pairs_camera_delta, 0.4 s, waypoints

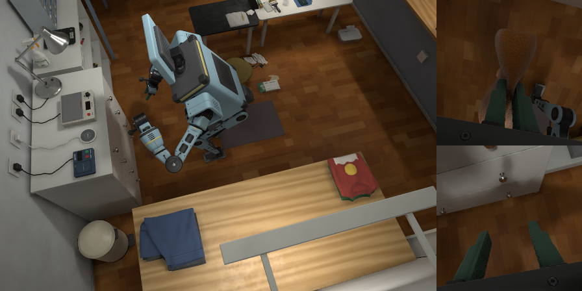R -513 -360 2104, -51 49 71, -24 -87 43, 49. L -428 -50 1828, 2 44 90, -24 -87 43, 9. Base. Camera 2414, -1 -44 -90

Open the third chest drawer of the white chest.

R: position x=+1 y=+30 z=+65 rotation rx=+0.4 ry=+1.7 rz=-0.6 | L: position x=+0 y=+25 z=+50 rotation rx=+0.0 ry=+0.2 rz=+0.4 grip=-4 | base forward=+0 left=+0 turn_left=+0.0
